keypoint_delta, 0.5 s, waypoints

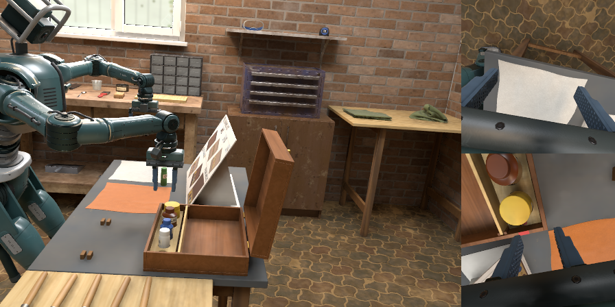R -171 488 1251, 0 100 0, -100 0 -3, 45. L -351 449 1864, 1 100 0, 100 -1 3, 110. Base. Camera 1404, 2 28 96, 100 -7 0

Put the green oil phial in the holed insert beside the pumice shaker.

R483500618499501501499500501 L500500500 B500500500
